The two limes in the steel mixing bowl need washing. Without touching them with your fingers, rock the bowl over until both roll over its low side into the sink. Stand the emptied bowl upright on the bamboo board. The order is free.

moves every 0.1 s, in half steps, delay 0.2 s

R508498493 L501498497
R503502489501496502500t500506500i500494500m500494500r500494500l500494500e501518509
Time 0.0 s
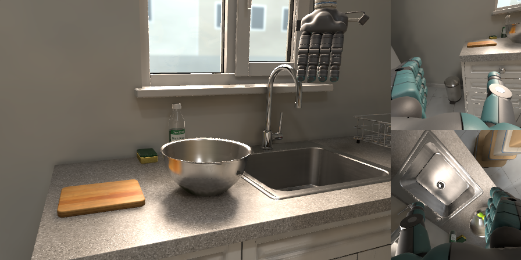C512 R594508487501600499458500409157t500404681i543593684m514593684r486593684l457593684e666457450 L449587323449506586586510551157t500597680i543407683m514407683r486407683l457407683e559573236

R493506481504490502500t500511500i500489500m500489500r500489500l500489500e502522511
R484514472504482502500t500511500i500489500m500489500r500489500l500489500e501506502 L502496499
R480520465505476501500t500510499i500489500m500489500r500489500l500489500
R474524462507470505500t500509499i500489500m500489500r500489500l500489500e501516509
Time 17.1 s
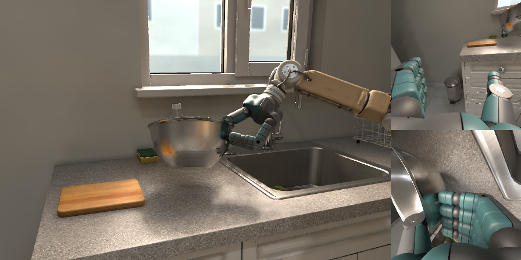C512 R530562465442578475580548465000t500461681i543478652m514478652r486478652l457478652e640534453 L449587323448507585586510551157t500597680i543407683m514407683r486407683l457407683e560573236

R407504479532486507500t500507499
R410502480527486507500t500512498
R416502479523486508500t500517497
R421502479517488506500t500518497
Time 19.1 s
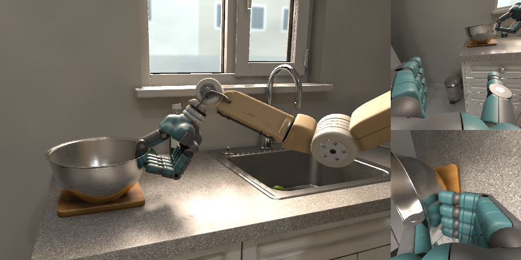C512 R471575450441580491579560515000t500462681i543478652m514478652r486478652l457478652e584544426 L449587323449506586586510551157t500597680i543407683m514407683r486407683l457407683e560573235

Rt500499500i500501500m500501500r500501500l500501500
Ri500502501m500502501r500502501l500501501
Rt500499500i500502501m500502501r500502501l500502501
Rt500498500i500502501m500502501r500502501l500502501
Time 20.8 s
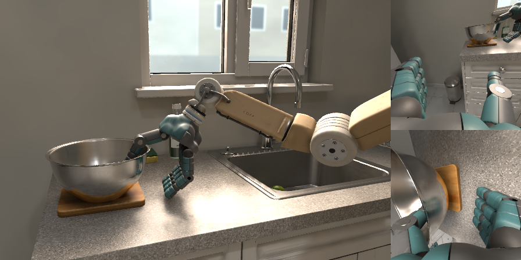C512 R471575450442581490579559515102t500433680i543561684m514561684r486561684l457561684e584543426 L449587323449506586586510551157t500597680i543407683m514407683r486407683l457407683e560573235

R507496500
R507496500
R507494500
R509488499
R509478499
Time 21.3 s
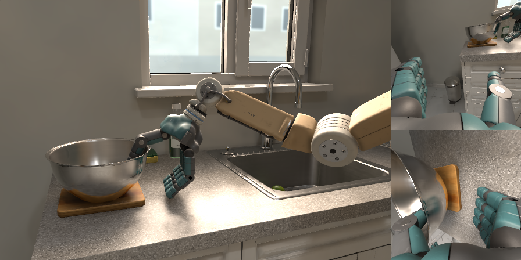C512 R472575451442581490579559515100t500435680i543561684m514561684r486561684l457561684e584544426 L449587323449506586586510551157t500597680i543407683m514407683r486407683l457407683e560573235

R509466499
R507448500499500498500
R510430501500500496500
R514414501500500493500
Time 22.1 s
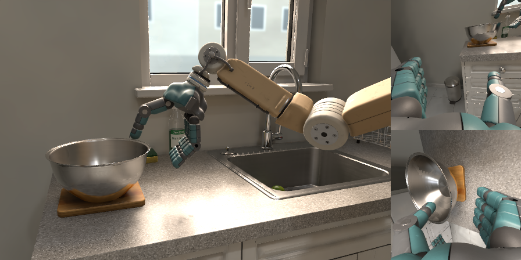C512 R477552451446584491582555515100t500435680i543561684m514561684r486561684l457561684e581535432 L449587323449506586586510551157t500597680i543407683m514407683r486407683l457407683e560573235

R581460513500500488500
R574478513499500491500
R554486510
R531494505498498497500
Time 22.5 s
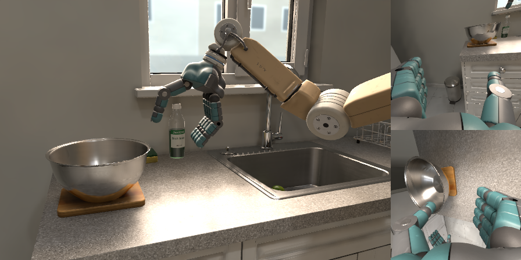C512 R492542454453588493587547516100t500435680i543561684m514561684r486561684l457561684e586530439 L449587323449506586586510551157t500597680i543407683m514407683r486407683l457407683e560573235

hold
hold
hold
hold
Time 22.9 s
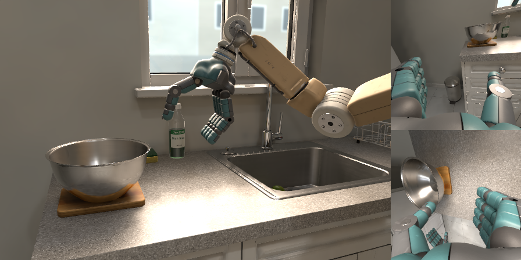C512 R497541455455589491588546516100t500435680i543561684m514561684r486561684l457561684e590530442 L449587323449507586586510551157t500597680i543407683m514407683r486407683l457407683e560573235

hold
R504498500
R504498502
R504498502
hold
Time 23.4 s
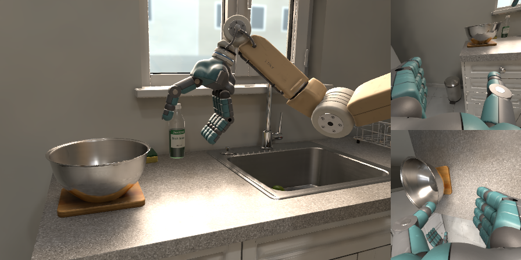C512 R497541455455589491588545516100t500435680i543561684m514561684r486561684l457561684e590530442 L449587323449506586586510551157t500597680i543407683m514407683r486407683l457407683e560573235

hold
hold
hold
hold
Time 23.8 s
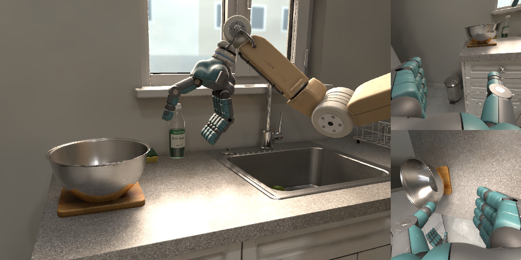C512 R497541456455589491588546516100t500435680i543561684m514561684r486561684l457561684e591530442 L449587323449506586586510551157t500597680i543407683m514407683r486407683l457407683e560573235

hold
hold
hold
hold
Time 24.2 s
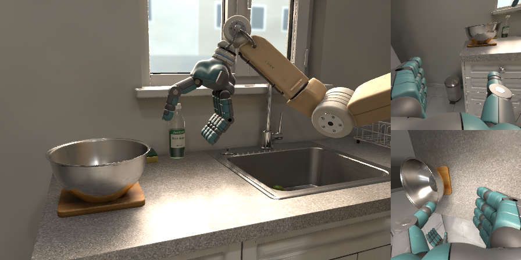C512 R497541456455589491588545516100t500435680i543561684m514561684r486561684l457561684e591530442 L449587323449506586586510551157t500597680i543407683m514407683r486407683l457407683e560573235

done
